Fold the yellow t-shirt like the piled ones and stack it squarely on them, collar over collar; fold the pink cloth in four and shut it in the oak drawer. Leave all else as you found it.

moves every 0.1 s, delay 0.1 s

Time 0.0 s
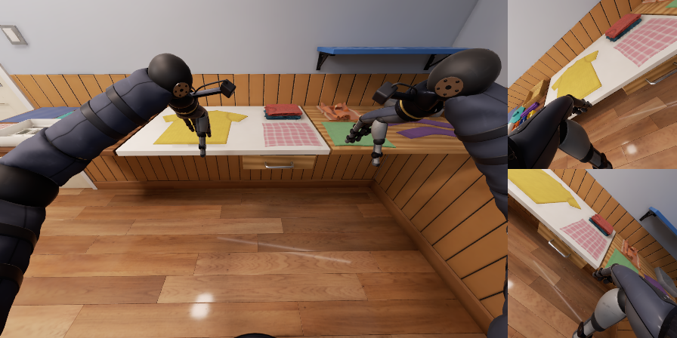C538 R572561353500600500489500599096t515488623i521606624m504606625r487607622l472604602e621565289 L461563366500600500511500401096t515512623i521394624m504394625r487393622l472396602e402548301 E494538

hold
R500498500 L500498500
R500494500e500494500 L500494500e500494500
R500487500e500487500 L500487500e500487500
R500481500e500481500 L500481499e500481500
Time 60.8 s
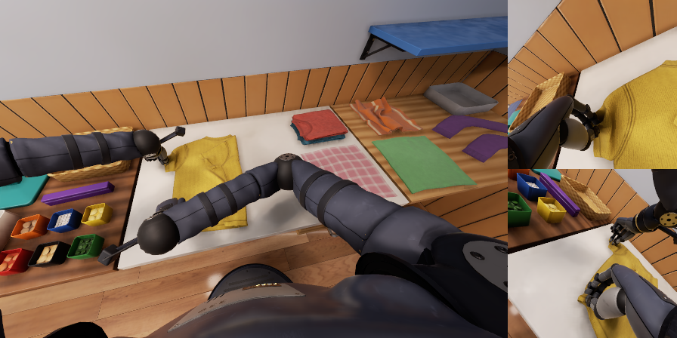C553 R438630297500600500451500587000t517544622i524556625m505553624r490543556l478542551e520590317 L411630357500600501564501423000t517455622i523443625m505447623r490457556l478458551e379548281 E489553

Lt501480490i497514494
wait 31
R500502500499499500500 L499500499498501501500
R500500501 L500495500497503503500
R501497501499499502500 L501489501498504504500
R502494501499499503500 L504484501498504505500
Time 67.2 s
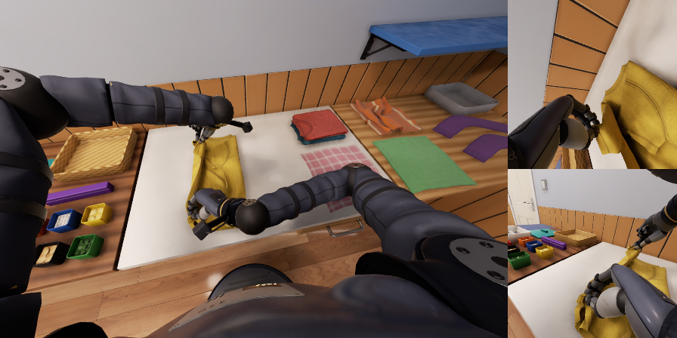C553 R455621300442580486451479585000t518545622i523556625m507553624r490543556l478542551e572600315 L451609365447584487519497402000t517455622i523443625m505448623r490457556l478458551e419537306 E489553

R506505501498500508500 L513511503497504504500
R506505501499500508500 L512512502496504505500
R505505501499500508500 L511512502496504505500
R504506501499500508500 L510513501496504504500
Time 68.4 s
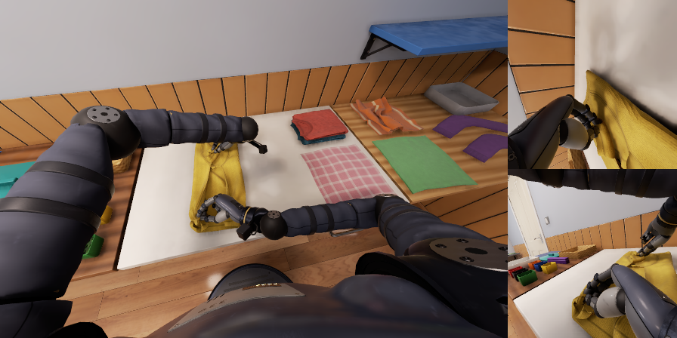C553 R459627301418555481459468585000t517546622i525556625m505552624r490543556l478542551e589609297 L460626367430570484504482402000t517455622i523443625m505448623r490457556l478458551e434554310 E489553

hold
hold
hold
R503499500 L501500500
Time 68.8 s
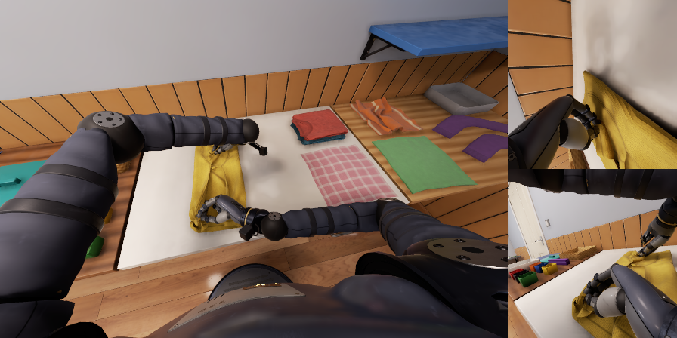C553 R460628301418554481459468585000t517547622i525556625m505552624r490543556l478542551e589610296 L460626368430570484504482402000t517455622i523443625m505448623r490457556l478458551e434554310 E489553

R506499499 L502500500e498506499
R508499499 Le499509500
R507500500501500500500 L502500500
R505500500t500513494i497490496m500493496r500499502l500499501 Lt500486494i499511496m501505497r500501502l500501501e500507500
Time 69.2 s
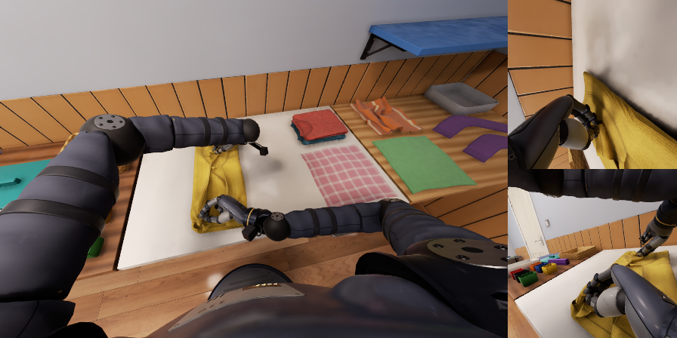C553 R462627300418554481459468585000t517547622i525556625m505552624r490543556l478542551e592609295 L461626368430570484504482402000t517455622i523443625m505448623r490457556l478458551e433556310 E489553

Rt499499500i498497499m501501500r500500504l501499503 Lt499501500i500503499m501498501r500501504l500501503
R501500500t498488502i499503500m501507501r500498507l501498507 L500500500t498510502i501498500m501493502r500503507l501503506e498508499
Rt498486502i499504500m501508501l500499504 Lt497512502i500497500m501492502r500502507l501502507e498507499
R501500500t498486502i499504500m501508501r500499503 Lt497512502m501493501r500501505
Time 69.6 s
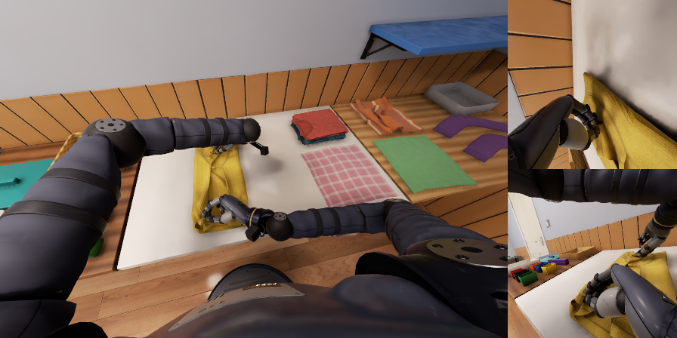C553 R463627300418554482459467585001t516540623i524557625m506556625r490541561l479540556e593609294 L461626368430570484504482402003t516460623i523442625m506443625r490460561l479461556e433560309 E489553

Rt499495501i500502500m500503500r500500502l500500502 Lt499505501m500497500r500500502
Rr500500502 Lt500501500r500500502
Rt500499500i500503500m500502500r500500502 Lt500502500i500497500m500498500
R501499501500500498500l501500501 L501499500500500498500t500502500
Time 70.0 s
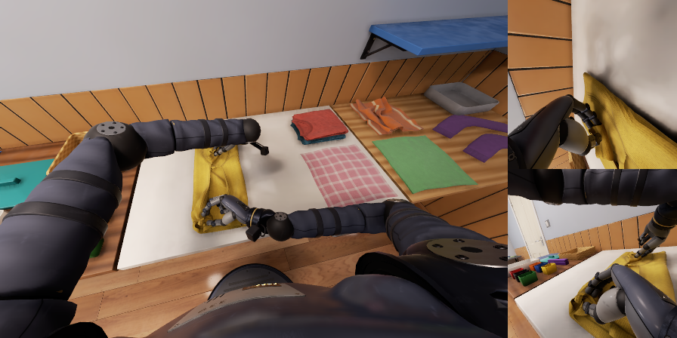C553 R463627300418554482459467585014t515532625i524561625m506561625r490541565l478540558e593609294 L461626368430570484504482402014t515468624i524439625m506438625r490460566l479461559e433560309 E489553

R503498501501500496500t500497500i500504500m500504500r500499501 L502498501501500497500t500504500i500496500m500496500
R505496501501500496500t500496500i500504500m500504500 L504496501501500496500t500504500i500496500m500496500
R507495501501500496500l500499501 L506496501501500496500
R508494502501500496500 L506495501501500496500i500498500
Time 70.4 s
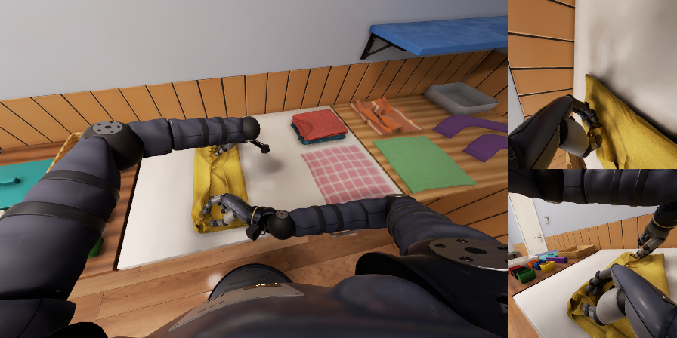C553 R465626301421559482457468585023t515528625i523566625m506566625r490540566l479539559e594605298 L463625368434574485503483402024t515473624i524434625m506434625r490460566l479461559e432559309 E489553

R508495502500500497500 L506495501500500497500
R506495502500500498500 L505495501500500498500
R505495502501500497500 L505496501501500497500
R502493502502499495500 L502494501502499495500
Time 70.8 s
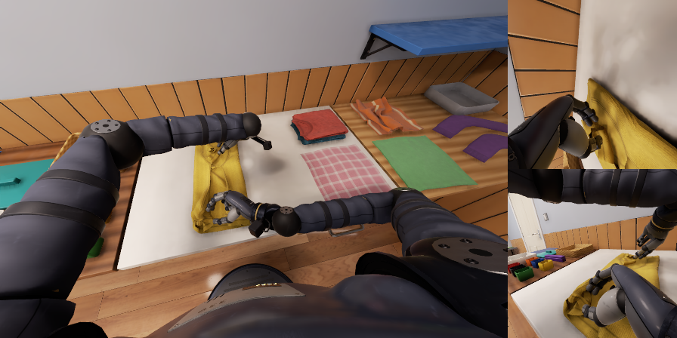C553 R468624302424562483456469585024t515527625i523566625m506567625r490540566l479539560e596601300 L466623369437576486502484401025t515473624i524433625m506434625r490460566l479461559e431558309 E489553

R499493501502499493500 L497492500502499494500
R496491501503499491500 L493490499502499492500
R495490501503499489500 L492489499503499490500
R493490501504499488500e477481528 L490488499504498488500
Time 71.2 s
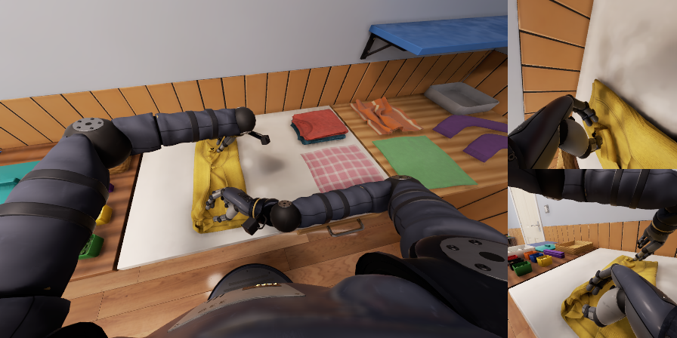C553 R468621303432572485451472583024t515527625i523567625m506567625r490540566l479539560e591596308 L464619369447584488502487401025t515473624i524433625m506434625r490460566l479461559e424556308 E489553

R491490500504498487500e472480529 L488489499504498487500
R490491500504498485500 L486493498503498486500
R489494499505498484500 L484497497503498486500
R487495499505498484500 L482499497504498486500
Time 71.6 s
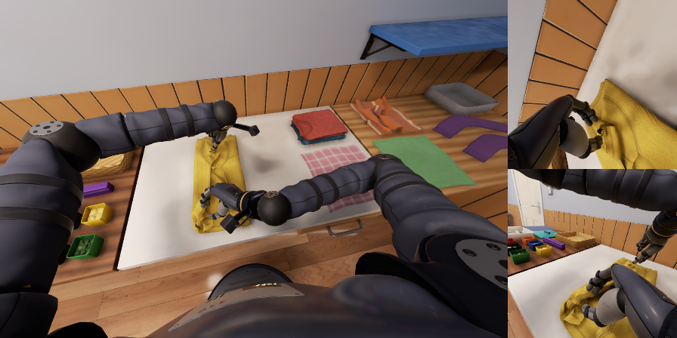C553 R464618303449585488444477580024t515527625i523567625m506567625r490540566l479539560e578589320 L459616368465593492503492400025t515473624i524433625m506434625r490460566l479461559e410557303 E489553

R485496498504498485500 L480499497504498486500
R484497497504498485500 L478499496503498486500
R483497497504498486500e454481514 L477499496503498487500
R482497497504499487500 L477500496503498488500
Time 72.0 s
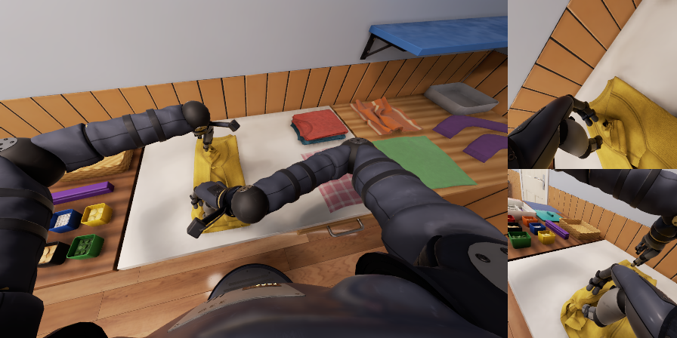C553 R459617302469595493438485577024t515527625i523567625m506567625r490540566l479539560e559582327 L451616367484599496505497400025t515473624i524433625m506434625r490460566l479461559e395560295 E489553

R483499496503499488500 L478500496502498488500e472503478
R485499496502499490500 L481500496502499490500e477503480
R487499497502499492500 L485500497502499493500e483503484
R493499499502499495500 L491500498501499496500e490500491
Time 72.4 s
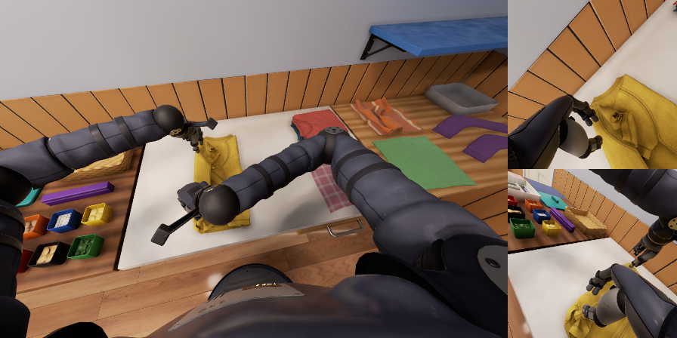C553 R453617301484599496435492575024t515527625i523567625m506567625r490540566l479539560e544577329 L443617365499600500507500400025t515473624i524433625m506434625r490460566l479461559e386562287 E489553

Le496501496
hold
hold
R500501499
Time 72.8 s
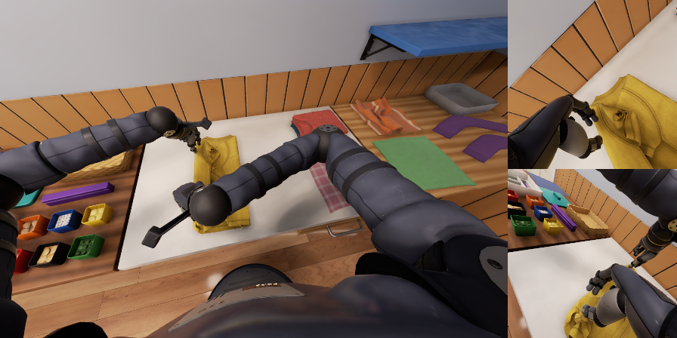C553 R452617301486599497434493575024t515527625i523567625m506567625r490540566l479539560e543577329 L442617365500600500507500400025t515473624i524433625m506434625r490460566l479461559e384562286 E489553

hold
R498501499 L500502500t500504500i500496500m500496500
R497503499500501500500 L500505501
R495507499499502500500 L500508502500499500500i500497500
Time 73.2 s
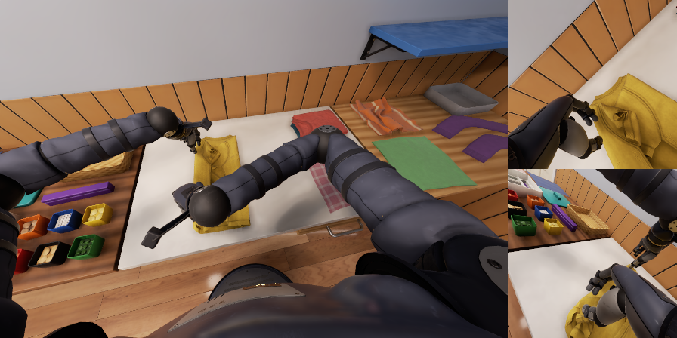C553 R451618300486599497435493575024t515527625i523567625m506567625r490540566l479539560e542577328 L442618365500600500507500400030t515476624i524430625m506431625r490460566l479461559e385562286 E489553

R494509498499503500500 L500510503500498500500
R494510498500503500500 L501511503500498500500
R496511499500503500500 L502512502501498500500
R498512499 L502512501501498500500
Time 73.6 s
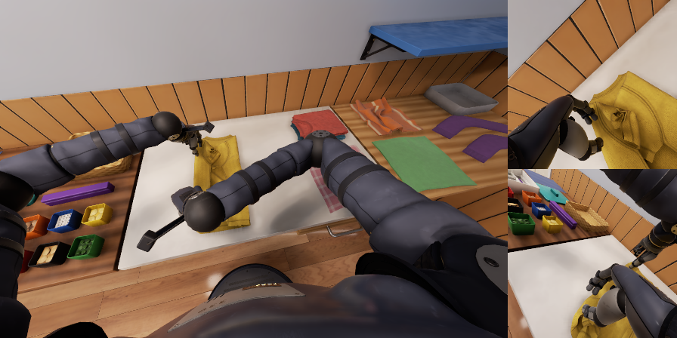C553 R449622300486599497438494578024t515527625i523567625m506567625r490540566l479539560e539580327 L443622366500600500510500401032t515477624i524430625m506430625r490460566l479461559e386565287 E489553

R500512499 L502512501
R501510499 L503510501
R502509499 L503509500
R502506499500500501500 L504506500
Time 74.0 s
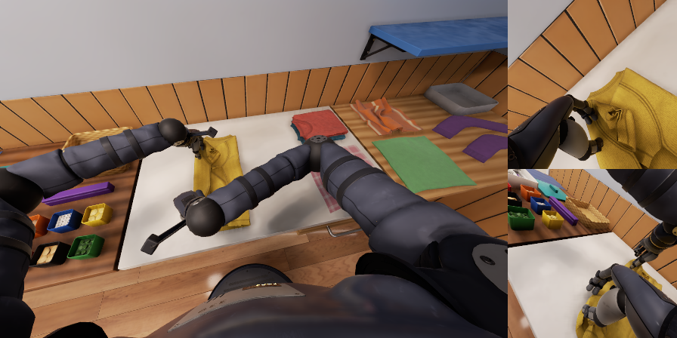C553 R449627299486599497438494578024t515527625i523567625m506567625r490540566l479539560e540583326 L444627367500600500511500401032t515477624i524430625m506430625r490460566l479461559e388568287 E489553

R503503500 L505502501e503497504
R504501500499500501500 L508500502e504496505
R505500500499500502500 L510499502500501500500e506501505
R505499500500499503500 L512500501e507503505
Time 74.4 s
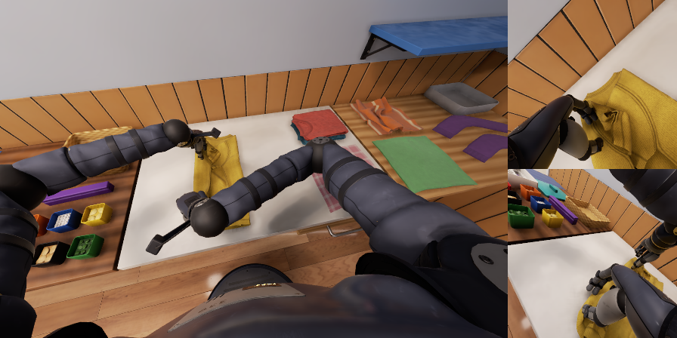C553 R451627299484599496438493579024t515527625i523567625m506567625r490540566l479539560e542584326 L447627367500600500511500401032t515477624i524430625m506430625r490460566l479461559e389567289 E489553

R506500500500499503500 L512500501500501500500e508502506
R507500500 L513500502500501500500e509501507
R507500500499500502500 L515500502500502500500e509500507
R507500501499499503500 L515500502
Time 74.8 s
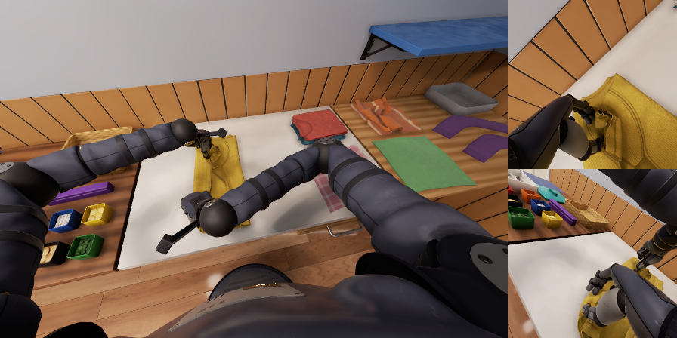C553 R453627299480598495438491578024t515527625i523567625m506567625r490540566l479539560e547585326 L453627368500600500509500400032t515477624i524430625m506430625r490460566l479461559e393567292 E489553

R507500501500499503500 L516500502500501500500
R507500500500499503500e512499501 L516500502500502500500
R507500500500499503500e513499501 L516500502
R508500501499499503500e514500500 L516500502500502500500
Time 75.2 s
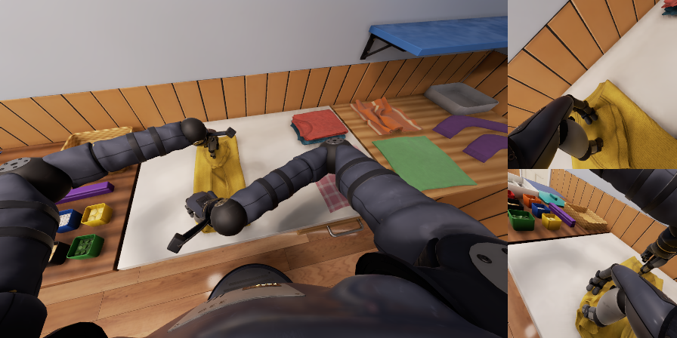C553 R456627300476597495437488577024t515527625i523567625m506567625r490540566l479539560e552585326 L459627369500600500507500400032t515477624i524430625m506430625r490460566l479461559e397568295 E489553

R508501500499500503500e514502499 L517500502500503500500
R508500501500500503500 L516500502500503500500
R507500500500499503500 L516500501500503500500
R507500500499499503500 L515501501500503500500
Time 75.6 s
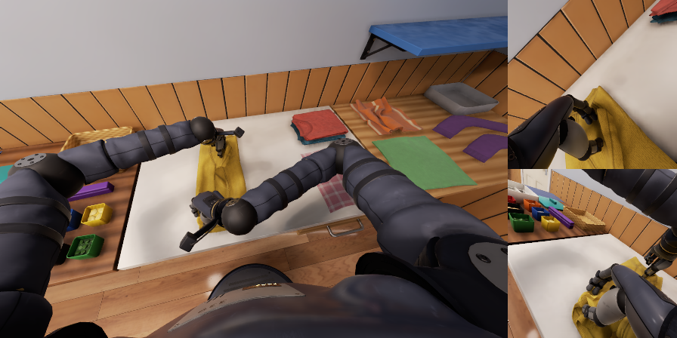C553 R459627300472596494437486577024t515527625i523567625m506567625r490540566l479539560e558585326 L466627370500600500502500400032t515477624i524430625m506430625r490460566l479461559e402569297 E489553

R506500500499499503500 L514500501500503500500
R506500501 L513500501500502500500
R505500500500500502500 L512500501500502500500
R505500500500500502500 L510500500500502500500
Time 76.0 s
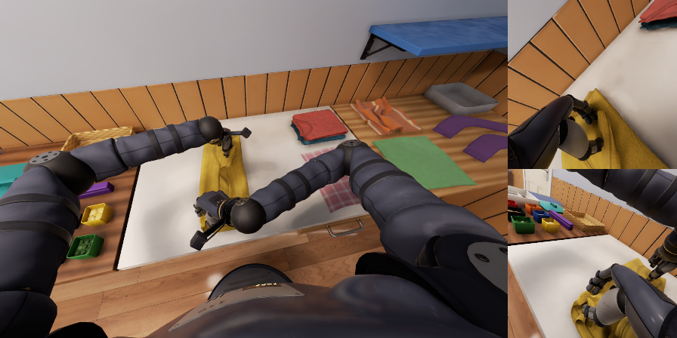C553 R461627300468595493437485576024t515527625i523567625m506567625r490540566l479539560e563586325 L472628371500600500499500400032t515477624i524430625m506430625r490460566l479461559e406569299 E489553

R504500500500499502500 L509500500501502500500
R503500500 L507500500
hold
R500500500
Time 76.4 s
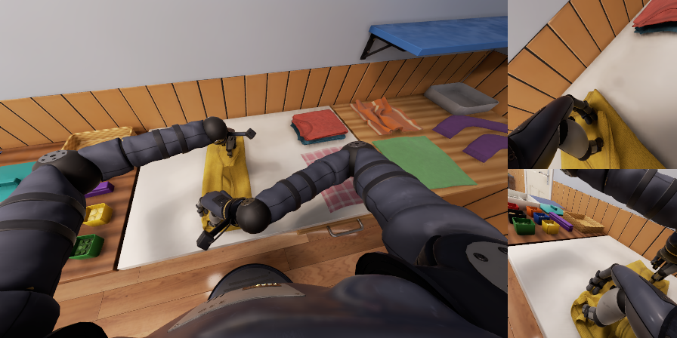C553 R463627300467594493437484576024t515527625i523567625m506567625r490540566l479539560e566586324 L475628371500600500497500400032t515477624i524430625m506430625r490460566l479461559e407569300 E489553

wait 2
R500497500 L500497500
R500494500 L501493500e500492502
R501491501 L501490501
R502490501 L501489500
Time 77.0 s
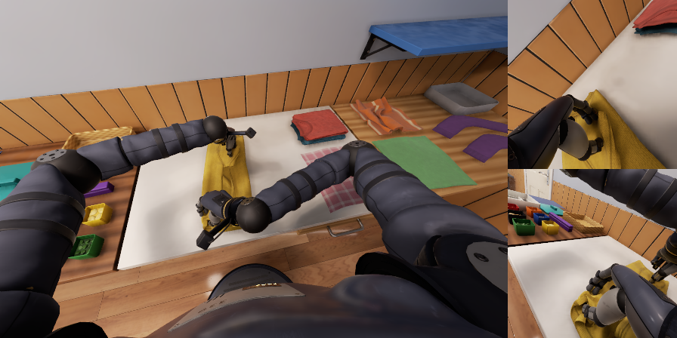C553 R463625300467594493437484576024t515527625i523567625m506567625r490540566l479539560e566585325 L475626371500600501497501400032t515477624i524430625m506430625r490460566l479461559e407567301 E489553

R502490501499500500500 L500488500499500500500
R502489502e502490504 L499488501
R504488504500499500500e505487504 L497488501500498499500
R507488506501498499500 L493488500500496500500
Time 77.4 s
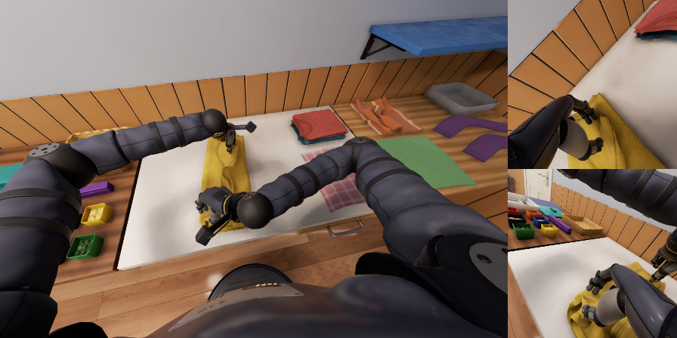C553 R464621301467594492437484576024t515527625i523567625m506567625r490540566l479539560e567581326 L475621371500600500497500400032t515477624i524430625m506430625r490460566l479461559e407565301 E489553

R510489508502497499500 L487488499500495500500
R513490510502497499500 L482489498500495500500
R516490513501497499500 L476490496500496500500
R517491515501497499500 L473491496500496500500
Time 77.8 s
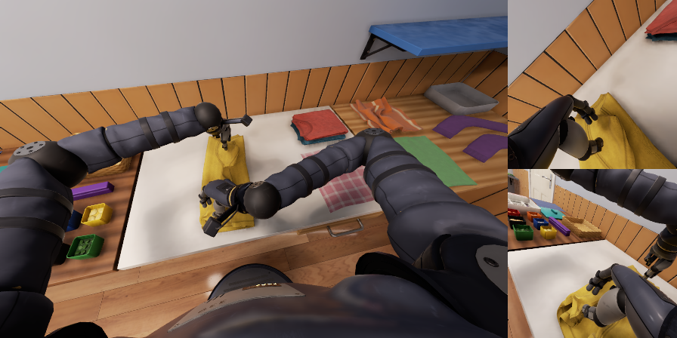C553 R468616305468595493433483573024t515527625i523567625m506567625r490540566l479539560e575575327 L468616370500600500504500400032t515477624i524430625m506430625r490460566l479461559e401563298 E489553

R518492515501497499500 L472492496500496500500
R518493515501498498500e524481496 L472493496500496500500
R516494514501498499500 L475495497499497500500
R513496511 L479496497499497500500e488495492
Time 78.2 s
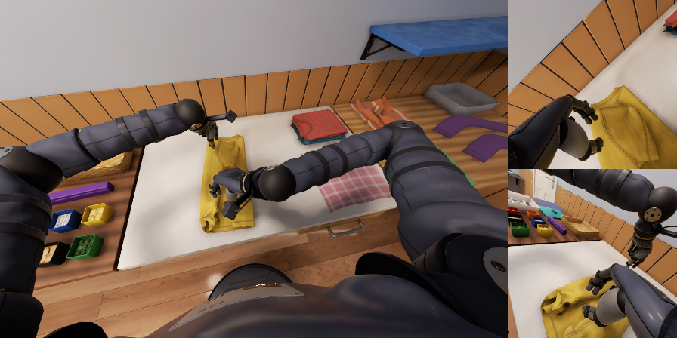C553 R476613311470595493430483570024t515527625i523567625m506567625r490540566l479539560e585568325 L456613369500600500510500401032t515477624i524430625m506430625r490460566l479461559e394561294 E489553

R508498506 L488498498e491494494
R503499502 L496499499
R500500500500500499500
hold
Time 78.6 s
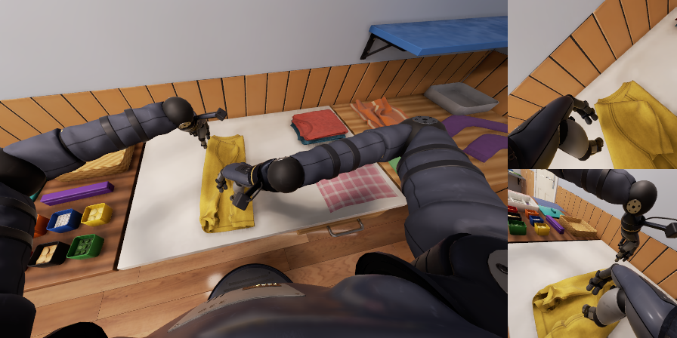C553 R479612314470595493430483569024t515527625i523567625m506567625r490540566l479539560e588566324 L452612368500600500512500401032t515477624i524430625m506430625r490460566l479461559e392560292 E489553

hold
R500500499500499500500t500501500 L498500497501503500500t500495500i500504500m500504500
R499500498501497499500i500499500m500499500 L497500493501507499500i500505500m500505500
R498500497501496499500 L495500491501509498500t500495500i500505500m500505500
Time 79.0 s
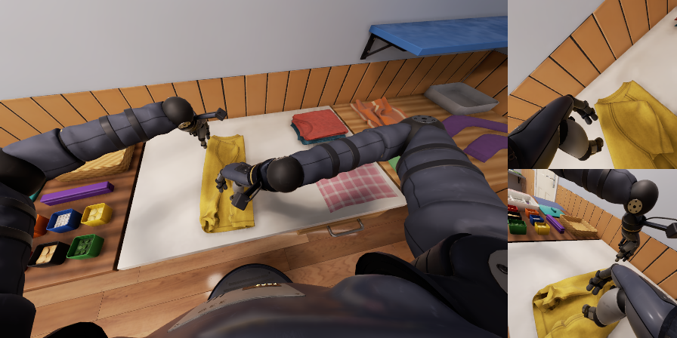C553 R479612313471596493429484568024t515528625i523567625m506567625r490540566l479539560e588566324 L452612367500600500509500400028t515475624i524432625m506432625r490460566l479461559e389560290 E489553

R498500496501496499500m500499500 L495500490501510498500t500496500i500505500m500505500
R498500496501495498500 L495501489502511498500t500496500i500504500m500504500
R498500495502495498500 L496501488502512498500t500499500i500501500m500501500
R498500495502495498500 L495501487502513497500t501490497i499505498m500505498r500500498l500499499
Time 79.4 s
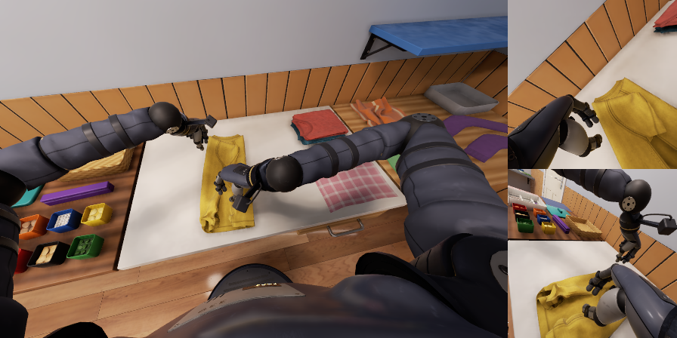C553 R478612312474596493424484563022t515528625i523566625m506566625r490540566l479539560e586565325 L450612363503600502494502400017t515469624i524437625m506437625r490460566l479461559e383561284 E489553

R498501494501494498500 L495501486502514497500t500497499i500502499m500502499r500499500l500499500
R497501495502494498500 L495501485502514497500t501490497i499506499m500505498r500499498l500500499
R497501495502494498500 L496502485502515497500t502486495i499507498m500507497r500500497l500500497
R497501494502494498500 L497502485502516497500t502484494i499508498m499508497r500500497l501500497
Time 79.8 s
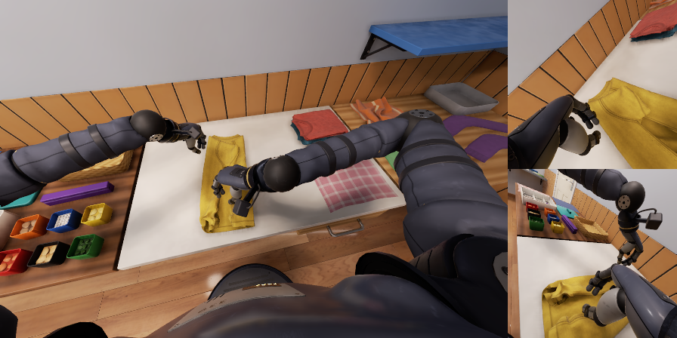C553 R477613310477597494419485556022t515528625i523566625m506566625r490540566l479539560e584563326 L448613357508600504474506404005t516462622i523442624m506441623r490459565l479461558e377562276 E489553

R497501494502493498500 L498503484502517497500t499509503i501495501m500496502r500500502l500500502
R496502494502493498500 L499504483502517497500i501494502r500500502l500500502e489497484
R496502494502493497500 L499504483502517497500r500500502
R496503494502493497500 L500503483502517497500r500500501l500500501
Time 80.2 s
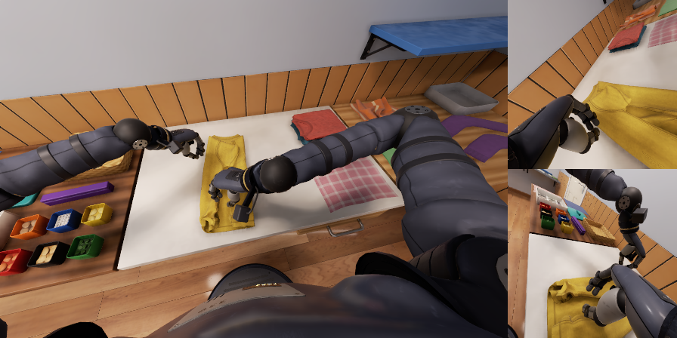C553 R476614307481598495413486547022t515528625i523566625m506566625r490540566l479539560e581562327 L448614350513599505451511414010t515465623i523440625m506440624r490460565l478461559e372561270 E489553

R496503494502492498500 L501504482502518497500
R496503494502492498500e492492504 L503503483503517497500
R497502494502493497500 L505503483504516497500
R496502494502493497500 L507505481503515497500
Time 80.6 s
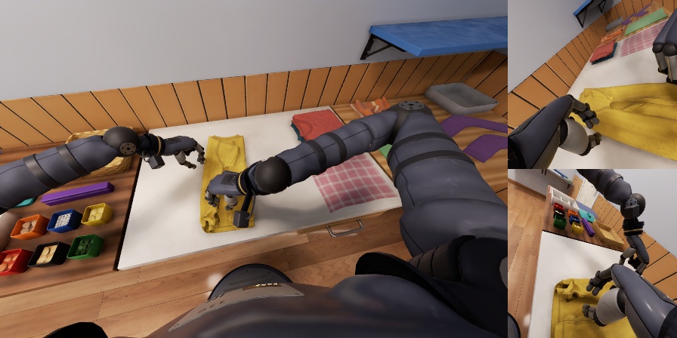C553 R474615305485599496408488536022t515528625i523566625m506566625r490540566l479539560e578558329 L449615343519598505432517429013t515467624i523439625m506439625r490460566l478461559e369563265 E489553

R496503494502493497500 L509506479503514498500
R495503495502493498500 L510507478503513498500
R496503495502493498500 L510507478504513498500
R496504494501493497500 L510508479504513498500
